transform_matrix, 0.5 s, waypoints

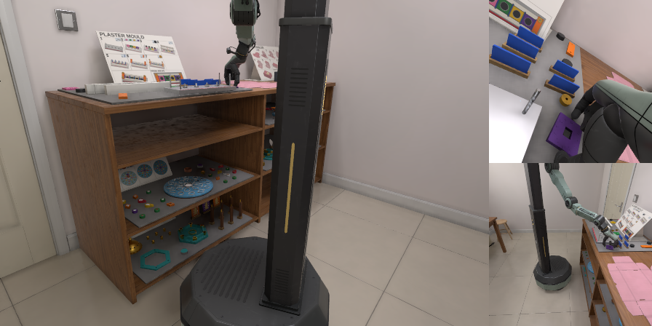R 338 -673 906, 0 0 -100, 74 -68 0, 41, tips 19 15 142, 19 98 143, 8 52 89, -14 49 79. Base. Camera -202 856 1045, 27 -90 -35, -96 -29 2
matrix: 0.677 0.736 -0.001 0.338 0.736 -0.677 0.003 -0.673 0.002 -0.003 -1.000 0.906; gripper: 0.041; thumb: 0.019 0.015 0.142; index: 0.019 0.098 0.143; middle: 0.008 0.052 0.089; ring: -0.014 0.049 0.079
base: 0.000 0.000 0.000

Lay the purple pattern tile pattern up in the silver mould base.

matrix: 0.679 0.735 0.000 0.338 0.735 -0.679 0.001 -0.673 0.000 -0.001 -1.000 0.902; thumb: 0.018 0.015 0.142; index: 0.019 0.098 0.144; middle: 0.008 0.052 0.090; ring: -0.014 0.049 0.080
